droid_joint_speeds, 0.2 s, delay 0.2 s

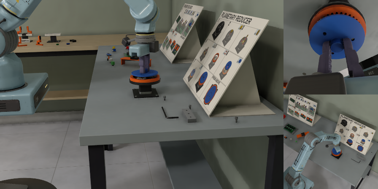R joints 9 37 -4 99 -10 51 5, 578 -111 88, 0 0 -100, -55 -83 0, 21. Torso joints 416. Camera 469 -1267 349, 8 95 -29, 100 -9 -2

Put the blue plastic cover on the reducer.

[0.00, 0.02, 0.00, 0.01, 0.02, -0.03, 0.02, 1.00, 0.000]
